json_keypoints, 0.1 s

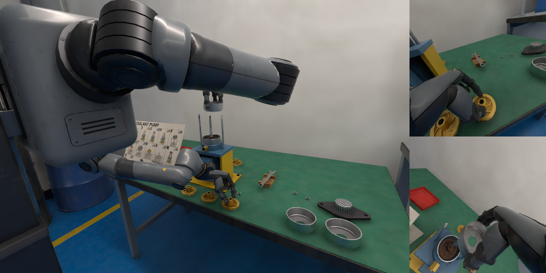R 574 -4 365, 1 -1 -100, 99 15 0, 78, tips 16 -1 124, 28 92 125, 6 93 125, -13 42 57. L 440 -149 33, 1 -41 -91, -100 -3 0, 11, tips 17 -27 123, 25 -64 125, 6 -45 64, -14 -43 57. Base. Camera -95 -498 456, 74 61 -27, 62 -78 -8
{"right": {"points": [573.4, -3.2, 484.8, 525.8, -11.7, 364.7, 622.3, 3.1, 365.0], "thumb": [16.2, -1.4, 123.9], "index": [27.7, 92.2, 124.7], "middle": [5.6, 93.3, 124.9], "ring": [-13.5, 41.9, 57.1]}, "left": {"points": [438.6, -100.6, 143.0, 424.5, -149.7, 33.4, 455.6, -149.0, 33.4], "thumb": [17.4, -27.1, 123.1], "index": [25.1, -64.3, 124.7], "middle": [5.6, -45.0, 63.8], "ring": [-13.5, -42.5, 56.9]}, "base": [0.0, 0.0, 0.000]}

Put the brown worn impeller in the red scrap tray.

{"right": {"points": [570.3, -55.3, 486.7, 530.1, -66.9, 366.8, 610.0, -45.2, 366.5], "thumb": [18.2, 10.6, 124.9], "index": [27.7, 85.4, 125.1], "middle": [5.6, 89.0, 124.8], "ring": [-13.5, 42.9, 56.1]}, "left": {"points": [431.7, -102.6, 181.0, 417.2, -151.5, 71.2, 449.2, -150.7, 71.3], "thumb": [17.3, -26.5, 123.1], "index": [25.1, -65.3, 124.7], "middle": [5.6, -44.0, 67.8], "ring": [-13.5, -41.5, 60.9]}, "base": [0.1, 0.0, 0.000]}
